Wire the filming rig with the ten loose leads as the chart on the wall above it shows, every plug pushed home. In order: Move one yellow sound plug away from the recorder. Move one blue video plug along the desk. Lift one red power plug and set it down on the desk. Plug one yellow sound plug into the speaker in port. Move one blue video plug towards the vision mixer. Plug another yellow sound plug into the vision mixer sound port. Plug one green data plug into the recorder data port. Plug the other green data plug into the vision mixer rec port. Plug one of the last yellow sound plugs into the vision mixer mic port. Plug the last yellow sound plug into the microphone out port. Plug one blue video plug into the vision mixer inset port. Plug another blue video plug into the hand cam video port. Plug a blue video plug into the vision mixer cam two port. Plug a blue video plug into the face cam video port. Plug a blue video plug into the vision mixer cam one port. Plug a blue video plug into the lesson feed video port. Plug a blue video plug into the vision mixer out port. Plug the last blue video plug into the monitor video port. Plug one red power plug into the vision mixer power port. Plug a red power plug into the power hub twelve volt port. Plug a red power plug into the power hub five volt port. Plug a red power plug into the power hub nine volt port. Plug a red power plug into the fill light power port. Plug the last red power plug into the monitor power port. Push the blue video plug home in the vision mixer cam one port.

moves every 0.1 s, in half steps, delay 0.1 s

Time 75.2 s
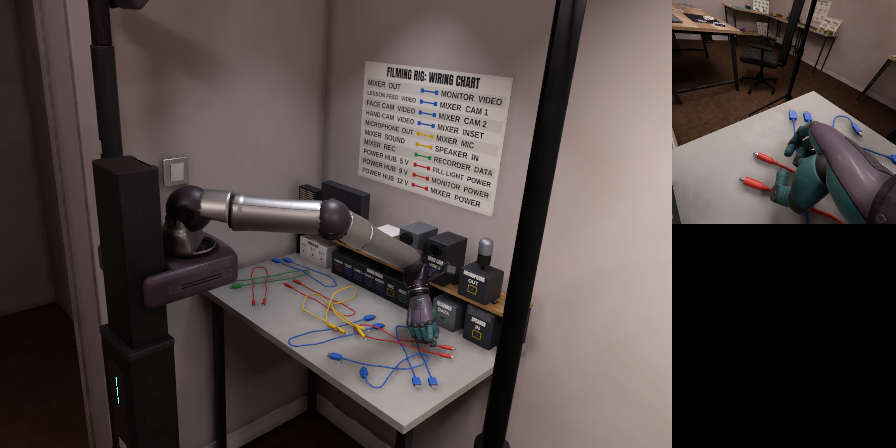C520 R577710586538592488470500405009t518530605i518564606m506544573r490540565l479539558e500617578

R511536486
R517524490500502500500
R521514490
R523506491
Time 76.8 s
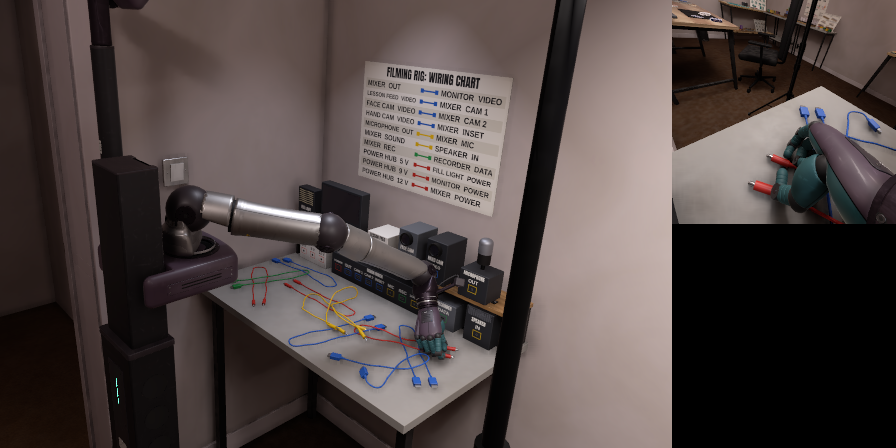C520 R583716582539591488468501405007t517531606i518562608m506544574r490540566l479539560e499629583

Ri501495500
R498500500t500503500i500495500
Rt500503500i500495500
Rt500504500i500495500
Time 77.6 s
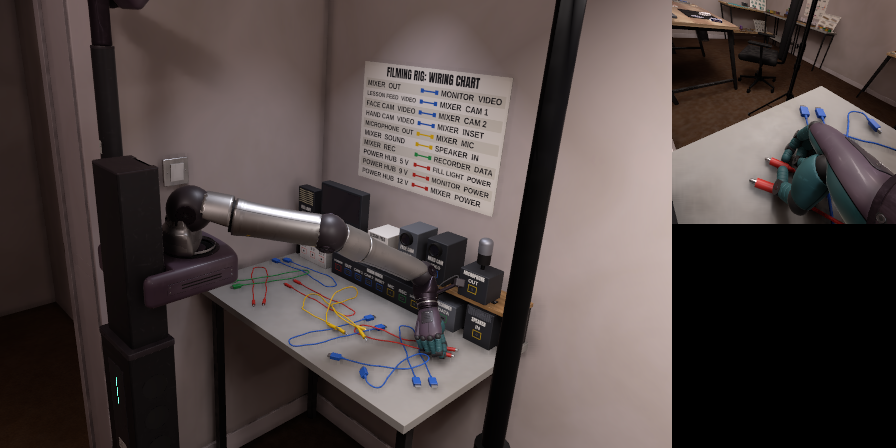C520 R583716582538591487468500405001t518534606i519555608m507544574r490540566l479539559e499629584

Rm500500497r500500497
Rt504529477i507474478m500500497r500500497l501501497
Rm500500497
R498502500m500500497r500500497
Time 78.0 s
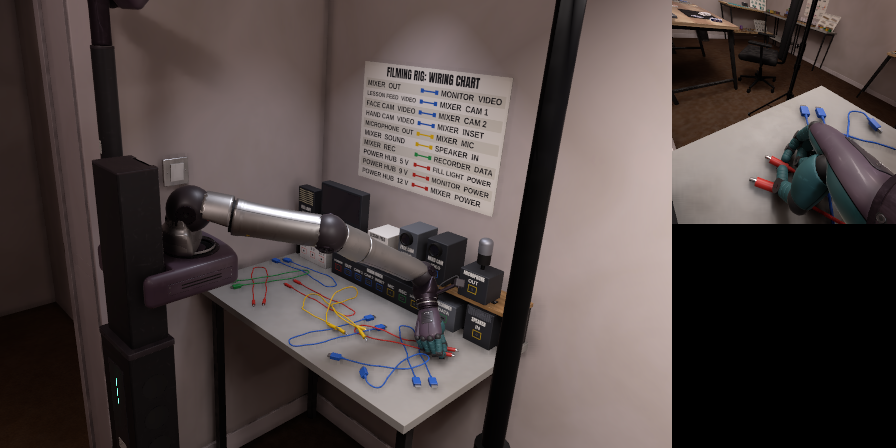C520 R583716582539591487468500405000t518535607i519554608m507544569r490540562l479540555e499629584

Rm500500497r500500497l500500498
hold
Ri507473476m500500497r500501497l500500498
hold
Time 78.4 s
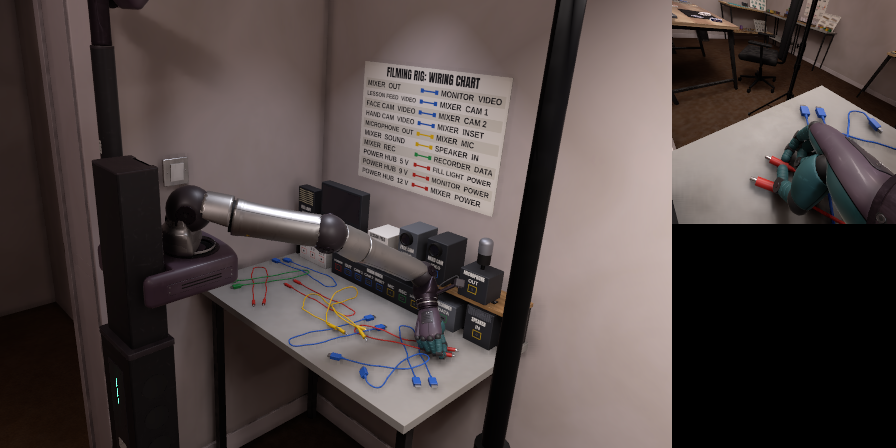C520 R583716582539591487468500405000t518536607i519555609m507544566r490540559l479540553e499629584

hold
Rm500501498r500501499l500501499
hold
hold
Rr499501499l502497503
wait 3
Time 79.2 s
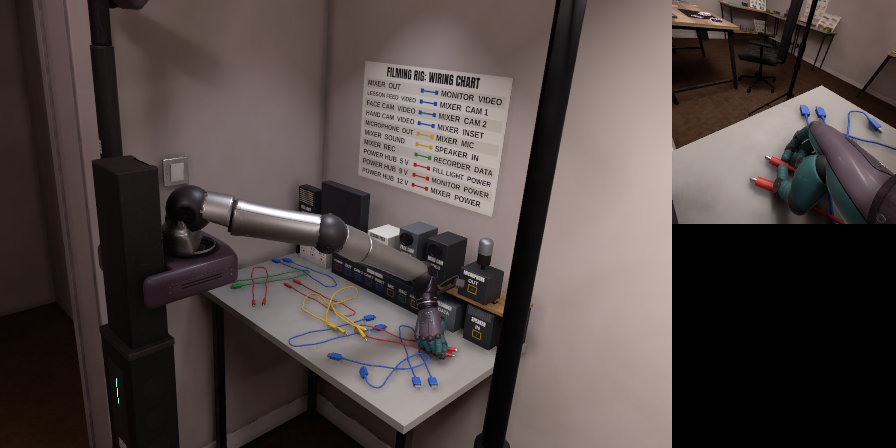C520 R583716582539591487468500405000t518536607i519555609m507545563r490542557l479539553e498629584

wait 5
R496494499
R496482501
R486454505502500499500
R475422511
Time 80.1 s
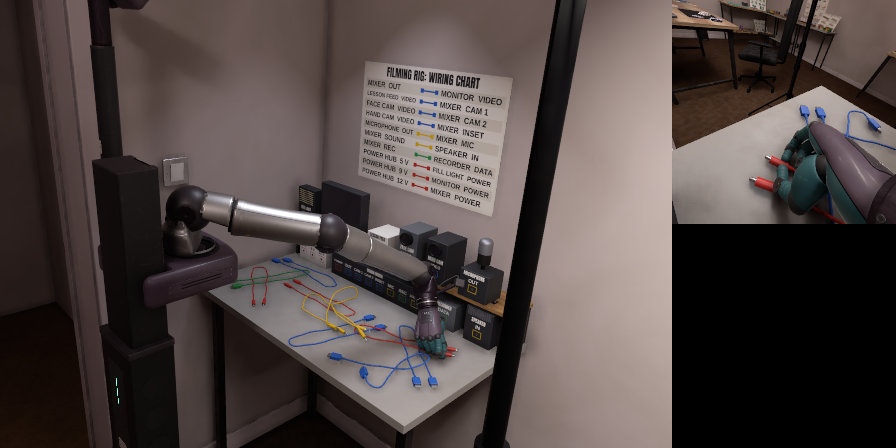C520 R583716582538591487468500405000t518536607i519555609m507545563r490542556l479538554e499629583

R452388522507498497500
R431364533509498496500
R414344543513496497500
R400334549514496495500
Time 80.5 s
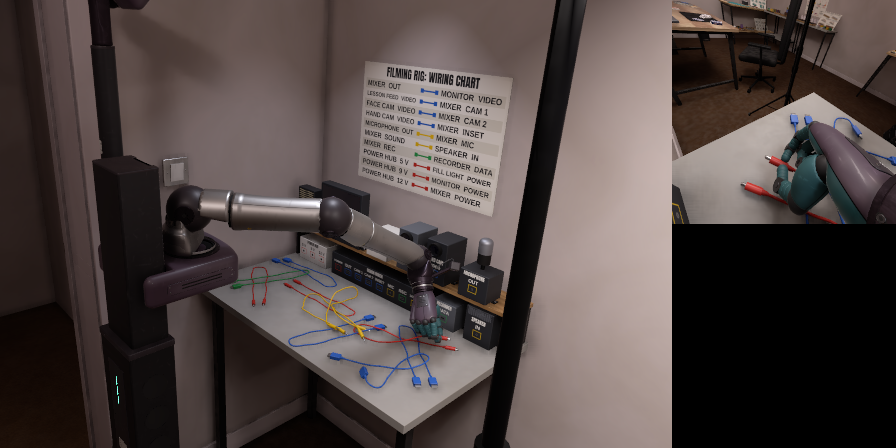C520 R578702585540591490469504405000t518536607i519555609m507545563r490542556l479538554e500612575

R394328551515496495500
R391328553515496495500
R391326553515496495500e439366453
R395326553515496497500
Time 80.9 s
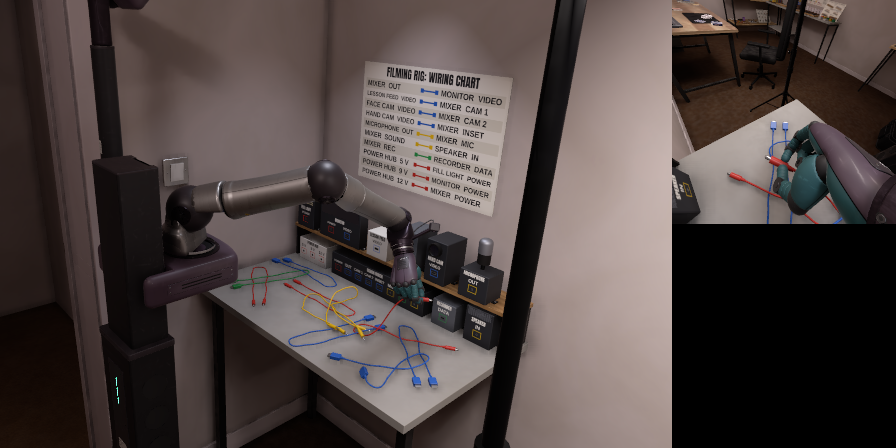C520 R563676593543590498471512405000t518536607i519555609m507545563r490542556l479538554e494587564

R407322546513498497500
R423316539513498497500
R445308526513498497500e423400478
R465302517511496496500e424412482
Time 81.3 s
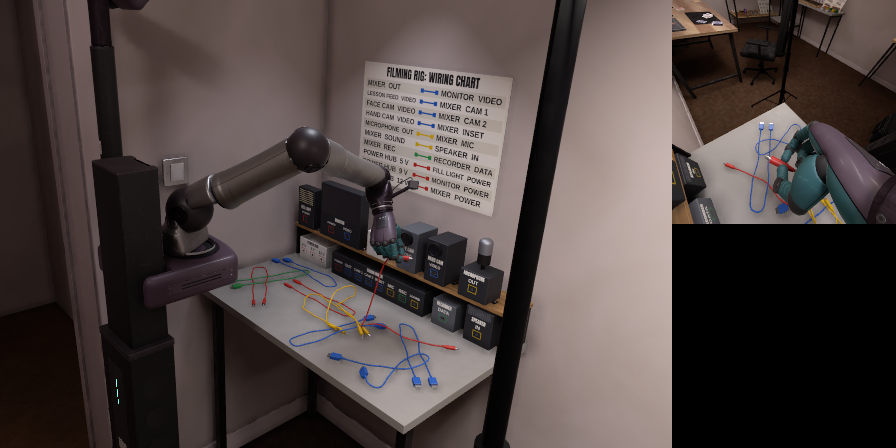C520 R549649601545589506473520406000t518536607i519555609m507545563r490542556l479538554e483568559

R482306508511496496500e431426488
R491320504509496498500e439440496
R493356503509498498500
R496394501
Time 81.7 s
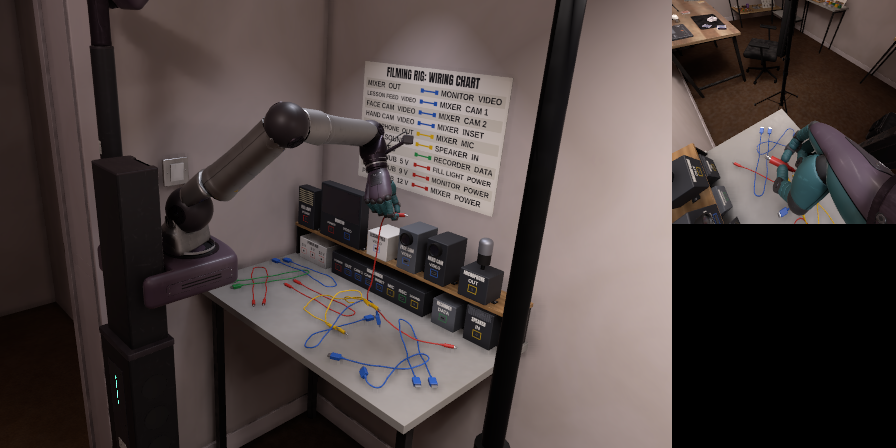C520 R545620603547587512475526407000t518536607i519555609m507545563r490542556l479538554e472555556

R496436501
hold
hold
hold
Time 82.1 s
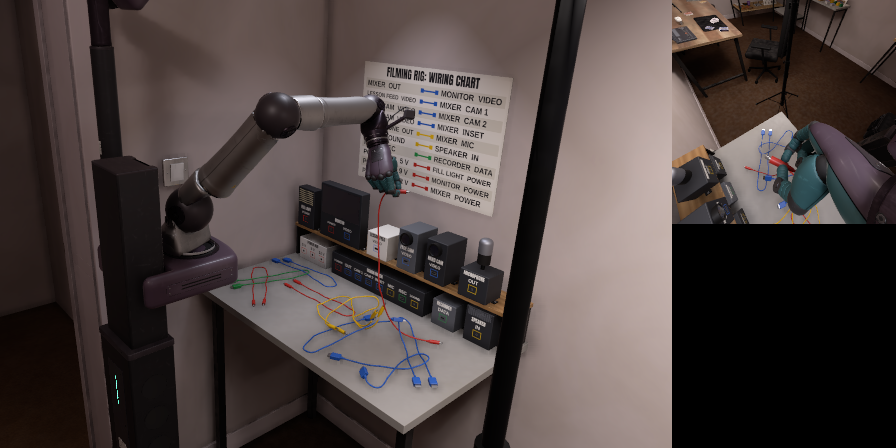C520 R544607604547587514476528407000t518536607i519555609m507545563r490542556l479538554e468551557

hold
hold
hold
R499498498
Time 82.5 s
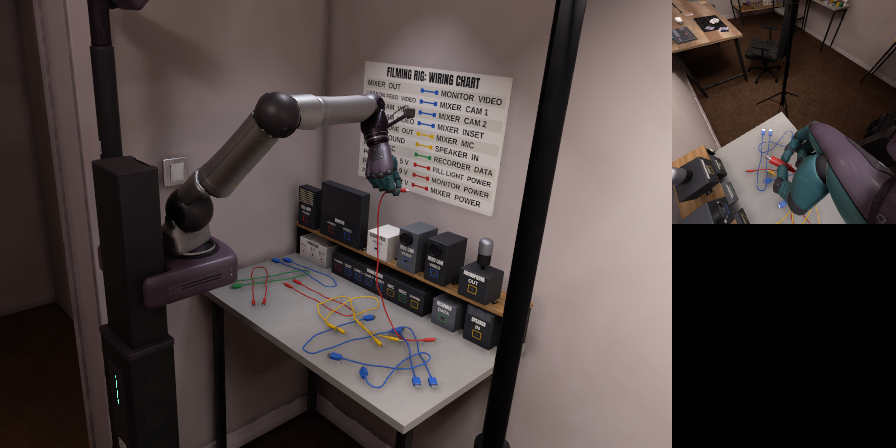C520 R544606604547587514476528407000t518536607i519555609m507545563r490542556l479538554e467551557

hold
R499500496
hold
R497500497
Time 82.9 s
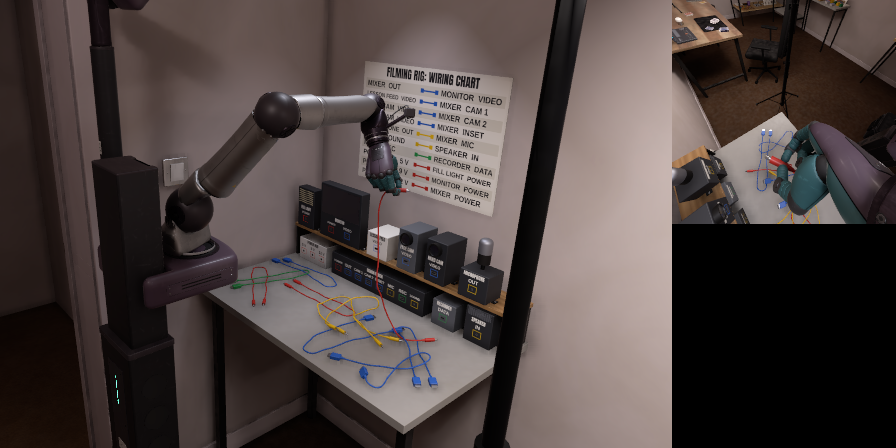C520 R545606604547587514476528407000t518536607i519555609m507545563r490542556l479538554e467551557

hold
hold
hold
R504484499500498500500
R513468497498498501500
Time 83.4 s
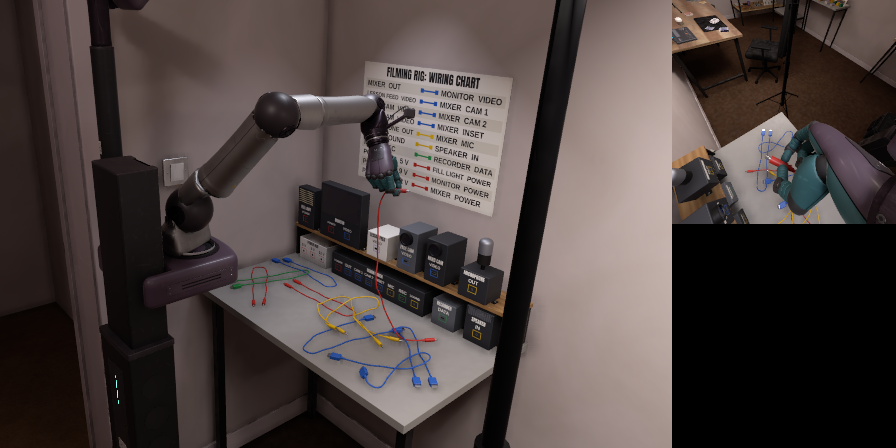C520 R544606603547587514476528407000t518536607i519555609m507545563r490542556l479538554e467551556

R530440495497494503500
R543418492494492507500e506490543
R552402490492492506500e507488557
R552396490492492506500e505486567
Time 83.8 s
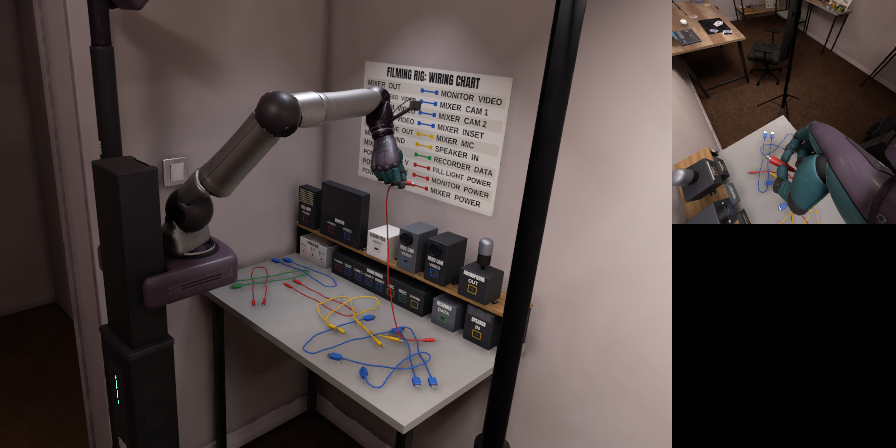C520 R548599603546588514477526406000t518536607i519555609m507545563r490542556l479538554e468551559

R545406492493492504500e510494562
R537420492495492503500e514502553
R530434493495494503500
R526444494495494503500
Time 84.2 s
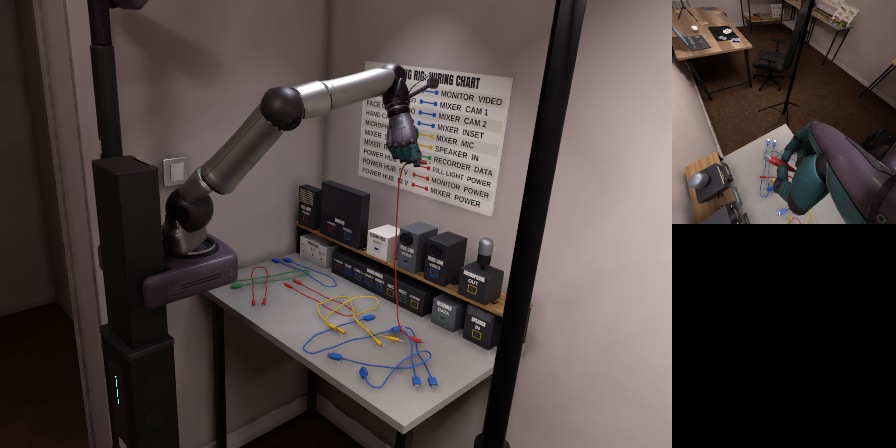C520 R556585601542590512481522404000t518536607i519555609m507545563r490542556l479538554e470550569

R526448494
R524448495496496501500
R517448496495496503500
R509448496495494503500
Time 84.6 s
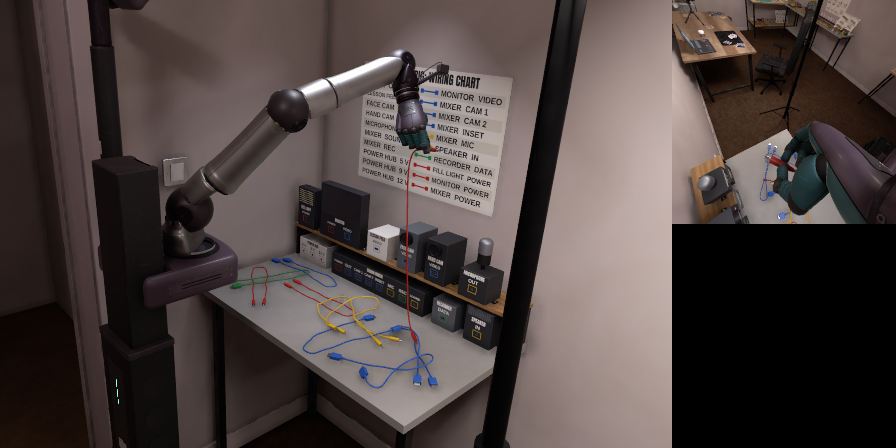C520 R561577601540591512483520403000t518536607i519555609m507545563r490542556l479538554e473552575

R500448498495494503500
R490446500493492503500
R475444500493492504500e481484537
R460446503493492504500e465468529
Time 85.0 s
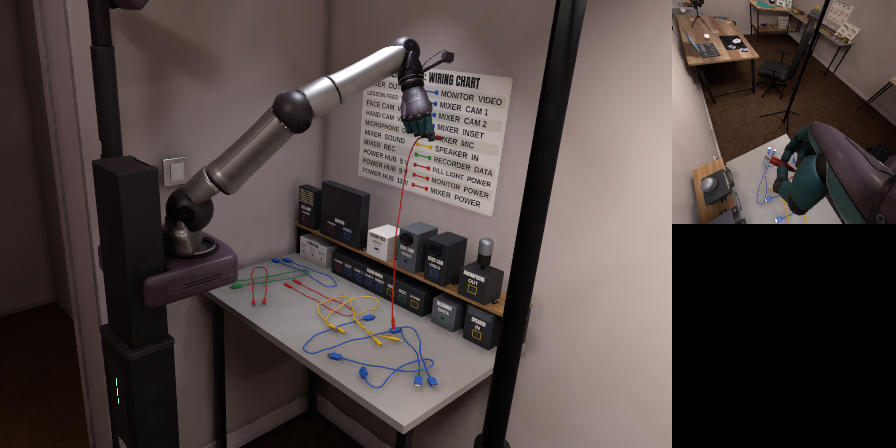C520 R562569600538592511486517402000t518536607i519555609m507545563r490542556l479538554e474553582

R439454506493492504500e447452506
R420466508493492504500e432444484
R399480511493492504500e410432471
R382492513493492504500e393428465
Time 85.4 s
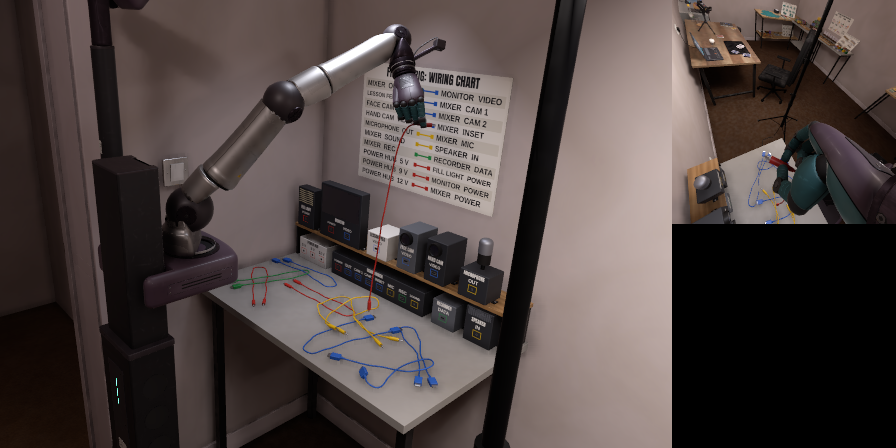C520 R554561601535593508490513401000t518536607i519555609m507545563r490542556l479538554e467547583

R369500515493492504500
R363504515493492504500
R361504515494494507500
R362504517494494507500
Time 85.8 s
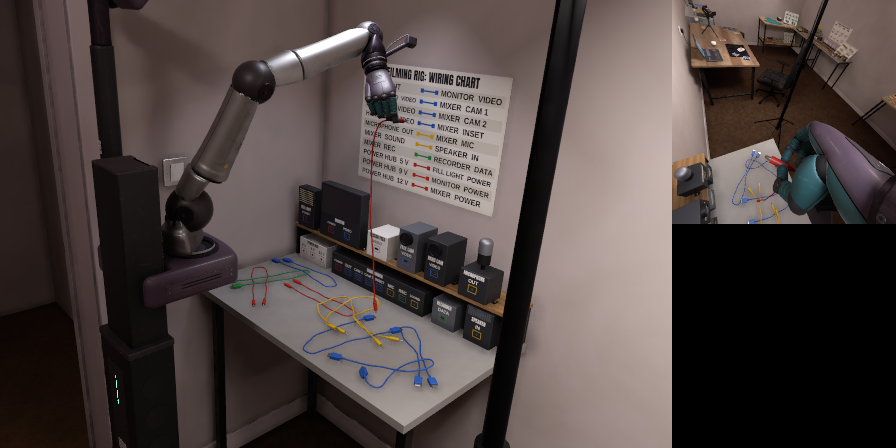C520 R536561604533594506494509401000t518536607i519555609m507545563r490542556l479538554e450536578

R362504517494494507500
R365504516493492504500
R372502513493492504500
R382504513493494504500
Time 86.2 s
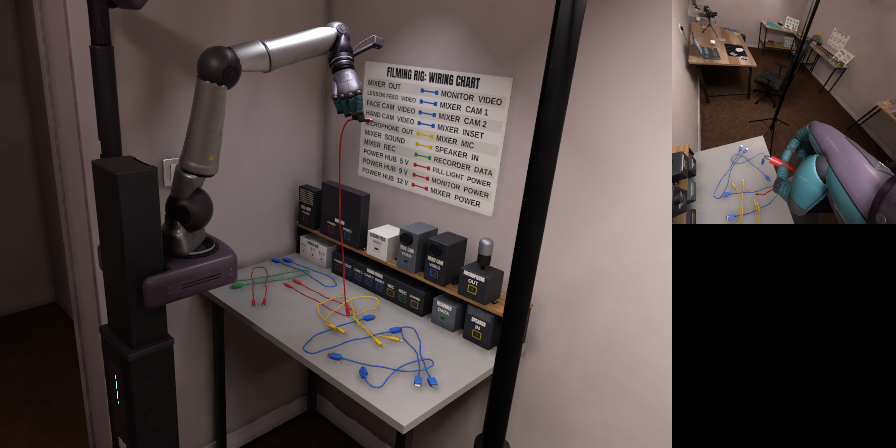C520 R515561606531595504498505400000t518536607i519555609m507545563r490542556l479538554e431529577

R397508511495494505500
R411514510
R426522507497496503500
R439532506
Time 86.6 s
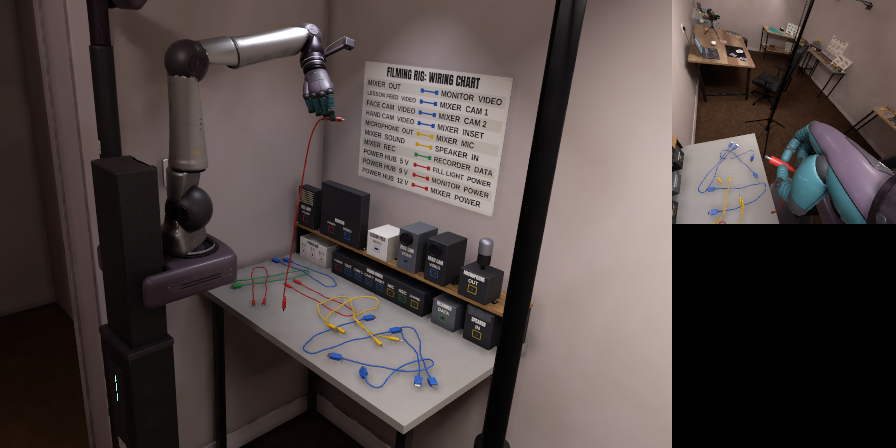C520 R498563609529596502501502400000t518536607i519555609m507545563r490542556l479538554e413528579

R454540504498498501500
R465548502498498501500
R473554508
R475562519500500500500
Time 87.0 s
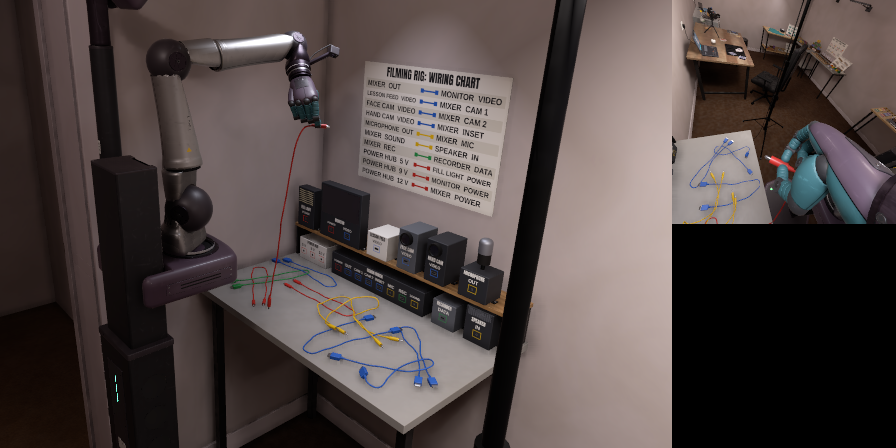C520 R489568610528596501503500400000t518536607i519555609m507545563r490542556l479538554e404528581

R468576540500504500500
R454592563500506498500
R443608585501508496500
R437620600501510496500
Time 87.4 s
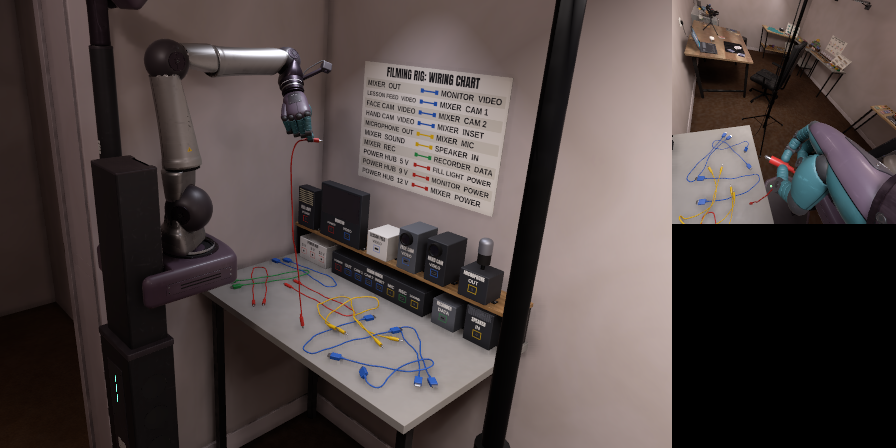C520 R484579615529596500502500400000t518536607i519555609m507545563r490542556l479538554e404528581

R438628607501512496500
R445634610501512496500
R455642604501510496500e702550568
R467650599501510496500e679566593
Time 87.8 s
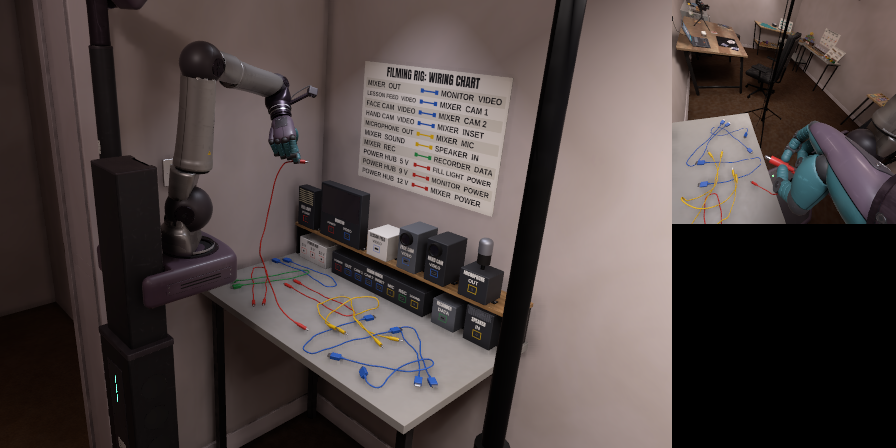C520 R475601633531595498495500400000t518536607i519555609m507545563r490542556l479538554e435531583

R480660584499510496500
R493666566501512496500
R505672540501510496500
R513674513501510496500
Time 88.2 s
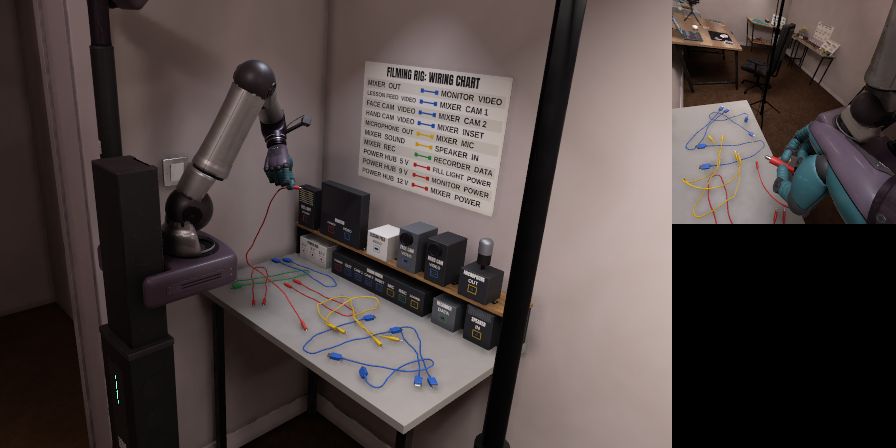C520 R472623645533594496490499401000t518536607i519555609m507545563r490542556l479538554e453539596

R520676484501510496500
R525676463501510496500e573580548
R526676449501510496500e573582540
R526676440501508496500e570588535
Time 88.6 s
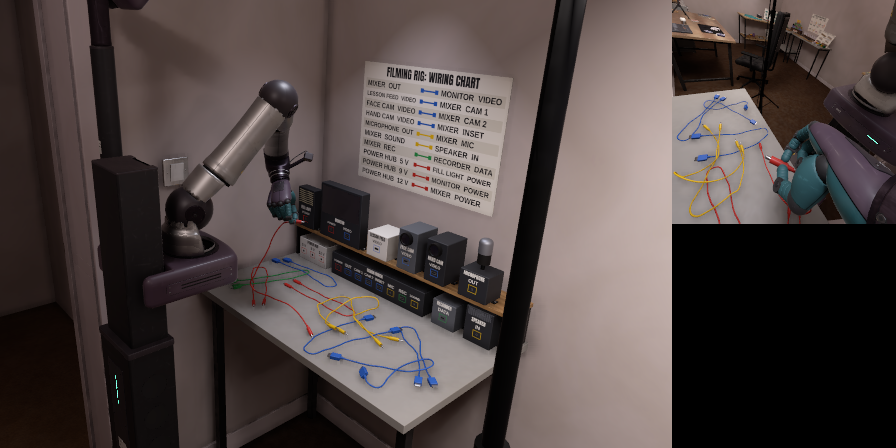C520 R475650646535593494484499401000t518536607i519555609m507545563r490542556l479538554e466551607

R526674434501508496500e566592534
R524672432501508496500e563598531
R521670427501510496500
R517668426501510496500
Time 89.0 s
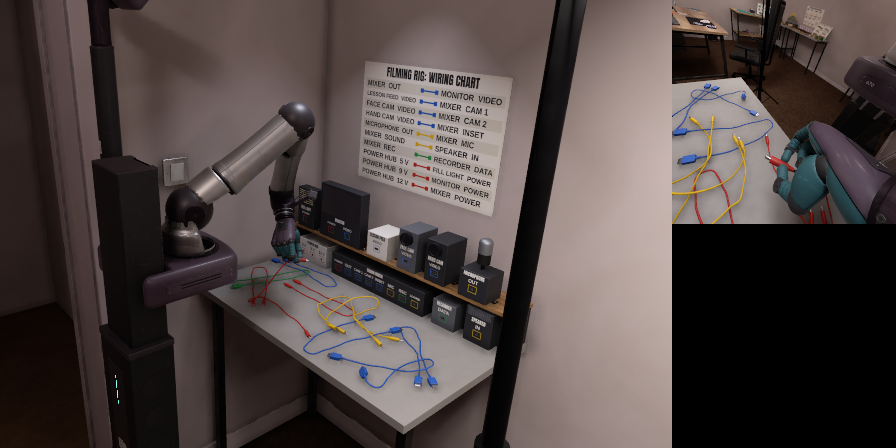C520 R480681635537592492479500402000t518536607i519555609m507545563r490542556l479538554e479570614

R513658427499510496500
R507640434499508496500
R503598453
R501554471
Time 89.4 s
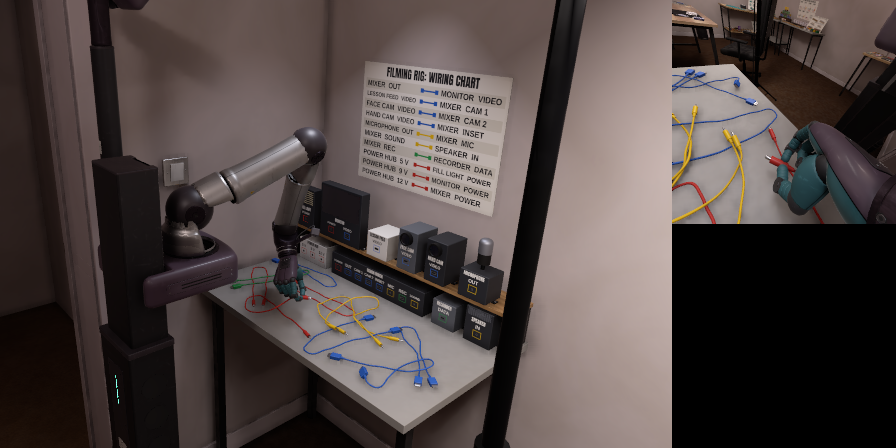C520 R482703626539592489474500403000t518536607i519555609m507545563r490542556l479538554e484582617

hold
hold
hold
hold
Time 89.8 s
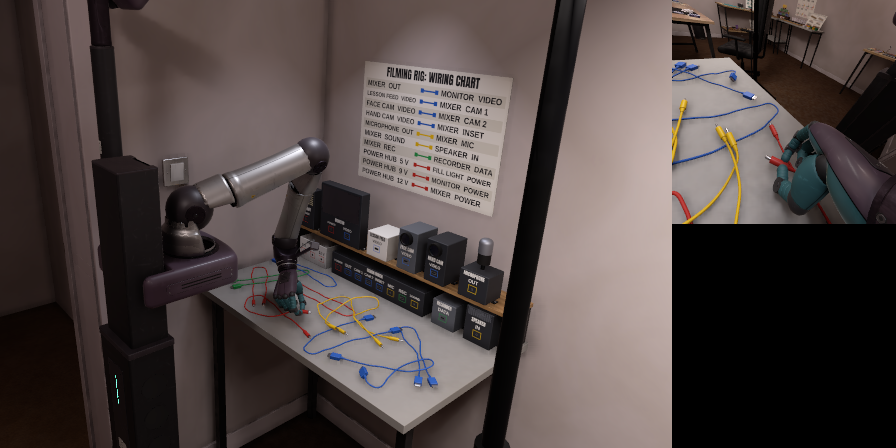C520 R482710623539591489473500404000t518536607i519555609m507545563r490542556l479538554e486587618

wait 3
R500498500
hold
hold
R501518494500502500500
R501536488
R501540488
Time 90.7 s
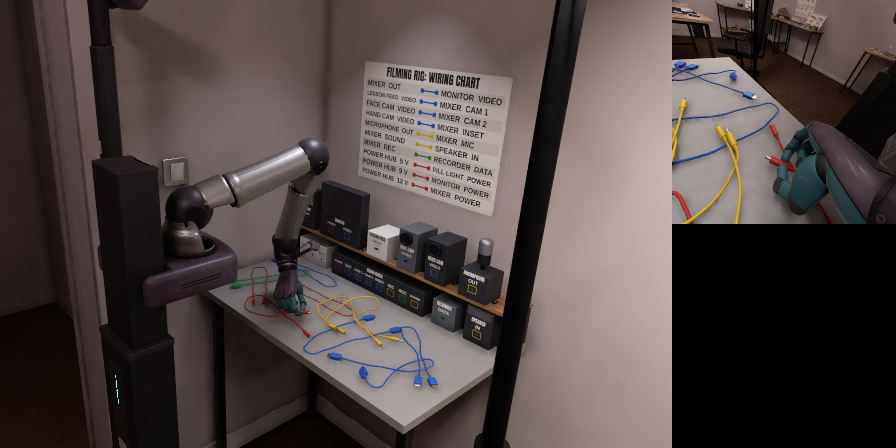C520 R483711622539591489473500404000t518536607i519555609m507545563r490542556l479538554e486588618

R500530492
R499516496
R499508498
hold
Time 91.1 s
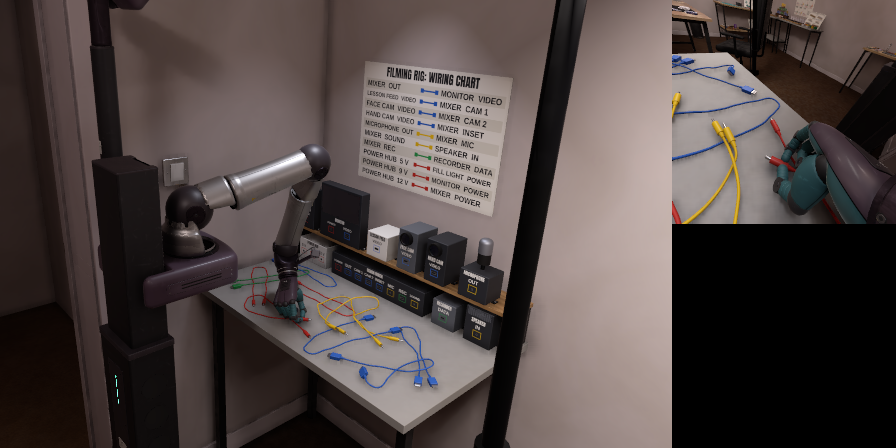C520 R483715621539591488472500404000t518536607i519555609m507545563r490542556l479538554e487592620

hold
hold
Rt503522484i505478483l500500501
Rt501508495i502491495l500500501
Rt500499500i500501500l501500500
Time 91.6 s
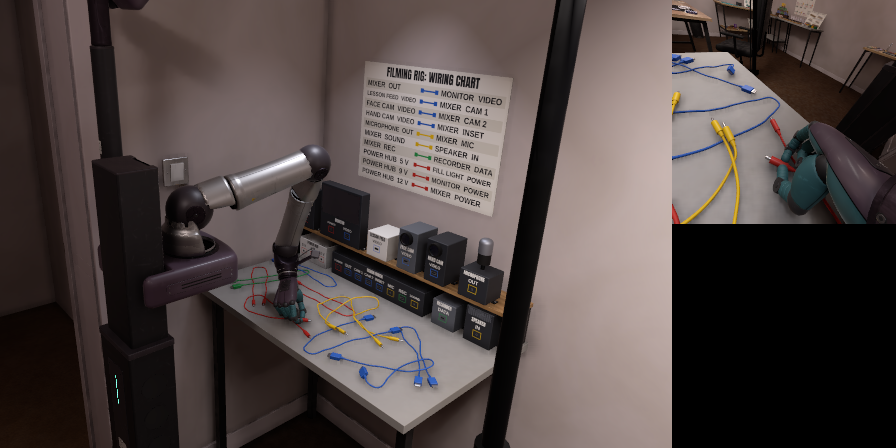C520 R483716621539591488472500404000t518536607i519555609m507545563r490542556l479538554e487593620

Rt500497500i499503500l501500500
Rt500495500i499506500
Rt499491500i498511499m500499505r500500503l500500502
Rt499496500i499508499m500499506r500499504
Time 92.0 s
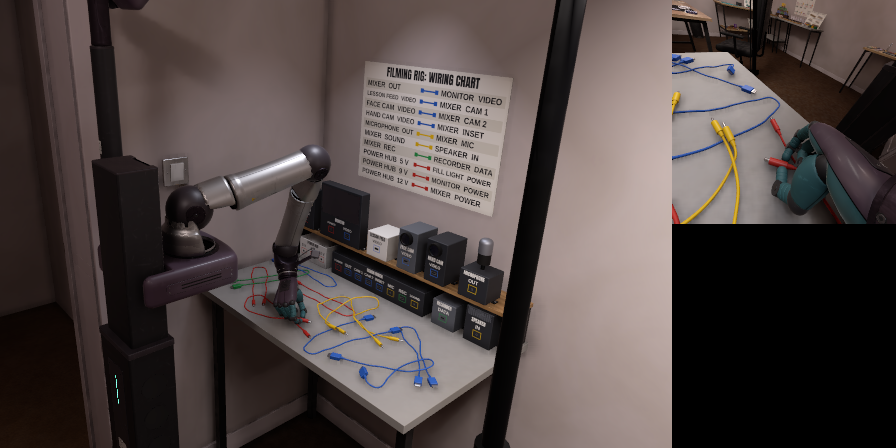C520 R483716621539591488472500404005t518532607i518559609m507545563r490542556l479538554e487593620

Ri499504499m500500506r500498507l500501504
Ri500500499m499500506
Rt500501499m499500505r500500504l500501503
Ri500499500m500499504r500500502
